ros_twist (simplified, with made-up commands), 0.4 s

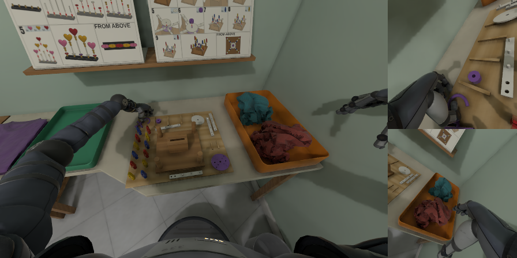R 361 -439 318, 0 0 -100, 100 0 0, 96, tips 15 -12 123, 21 106 124, 4 106 125, -13 107 122, -28 104 102. L 703 284 7, 0 0 -100, -89 45 0, 14, tips 18 -26 106, 18 -67 108, 6 -44 73, -10 -41 64, -22 -39 58. Base. Head 0 49. Camera 128 0 570, 66 0 -75, 0 -100 0

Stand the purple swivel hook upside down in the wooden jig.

right_twist: {linear: {x: 0.000, y: 0.000, z: 0.000}, angular: {x: 0.00, y: 0.00, z: 0.00}}
right_gripper: {position: 0.096}
right_thumb: {thumb_x: 0.000, thumb_y: 0.000, thumb_z: 0.000}
right_index: {index_x: 0.000, index_y: 0.000, index_z: 0.000}
right_middle: {middle_x: 0.000, middle_y: 0.000, middle_z: 0.000}
right_ring: {ring_x: 0.000, ring_y: 0.000, ring_z: 0.000}
right_little: {little_x: 0.000, little_y: 0.000, little_z: 0.000}
left_twist: {linear: {x: -0.005, y: 0.005, z: 0.051}, angular: {x: 0.00, y: 0.00, z: 0.09}}
left_gripper: {position: 0.015}
left_thumb: {thumb_x: -0.002, thumb_y: -0.001, thumb_z: 0.000}
left_index: {index_x: 0.000, index_y: 0.000, index_z: 0.000}
left_middle: {middle_x: 0.000, middle_y: 0.000, middle_z: 0.000}
left_ring: {ring_x: 0.000, ring_y: 0.000, ring_z: 0.005}
left_little: {little_x: 0.000, little_y: 0.000, little_z: 0.003}
cmd_vel: {linear: {x: 0.000, y: 0.000}, angular: {z: 0.000}}
head: {pan: 0.00, tilt: 0.00}
